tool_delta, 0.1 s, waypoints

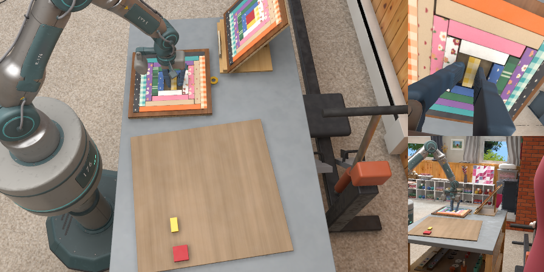R -164 1139 857, -2 100 0, -100 -2 -4, 25. Base. Camera 1163, -3 88 48, 100 4 0

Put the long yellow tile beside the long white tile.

R501486494509499500500 B500500500
